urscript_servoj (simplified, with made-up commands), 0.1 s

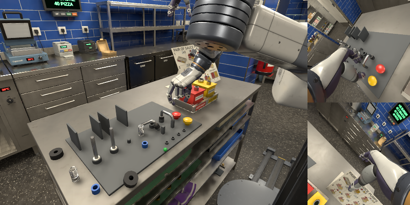R joints 113 24 -68 72 -107 101 -136, 623 -125 445, 0 0 -100, 100 0 0, 96, tips 15 -12 123, 21 106 124, 4 106 125, -13 107 122, -28 104 102. L joints 115 45 -118 132 69 -95 131, 453 220 127, 1 0 -100, -69 -73 0, 42, tips 15 -20 125, 23 -77 126, 6 -76 126, -10 -40 66, -21 -39 60. Torso joints 661. Base. Camera 233 792 421, 46 -77 -45, -86 -51 0
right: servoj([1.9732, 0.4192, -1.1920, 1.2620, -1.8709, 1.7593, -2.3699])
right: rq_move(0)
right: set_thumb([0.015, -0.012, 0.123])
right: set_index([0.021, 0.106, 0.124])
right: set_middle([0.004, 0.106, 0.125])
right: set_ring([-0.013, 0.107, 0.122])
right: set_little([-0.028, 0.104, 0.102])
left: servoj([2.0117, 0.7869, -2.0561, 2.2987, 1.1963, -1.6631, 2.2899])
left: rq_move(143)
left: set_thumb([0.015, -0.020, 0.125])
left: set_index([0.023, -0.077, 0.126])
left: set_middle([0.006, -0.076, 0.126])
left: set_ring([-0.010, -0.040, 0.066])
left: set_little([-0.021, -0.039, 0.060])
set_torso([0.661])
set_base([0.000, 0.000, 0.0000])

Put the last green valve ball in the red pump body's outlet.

right: servoj([1.9725, 0.4198, -1.1923, 1.2632, -1.8711, 1.7594, -2.3696])
left: servoj([2.0203, 0.9949, -2.1323, 2.3414, 1.1002, -1.6734, 2.2306])
left: rq_move(182)
left: set_thumb([0.015, -0.025, 0.124])
left: set_index([0.023, -0.070, 0.125])
left: set_middle([0.006, -0.069, 0.125])
